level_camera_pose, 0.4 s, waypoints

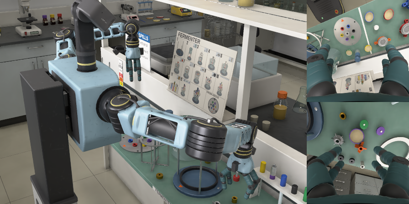R 286 789 1055, -1 100 -1, 77 0 -64, 65, tips 19 -41 131, 19 41 131, -19 41 131, -19 -41 131. L -95 595 1669, 0 100 0, -19 0 98, 112, tips 19 66 131, 19 -66 131, -19 -66 131, -19 66 131. Base. Camera 925, 0 41 91, 100 0 0
R571697514499600499577500436065t500500500i500500500m500500500r500500500 L476649667500600500481500598112t500500500i500500500m500500500r500500500 B500500500

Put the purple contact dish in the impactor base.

R572715513500600500589500454066
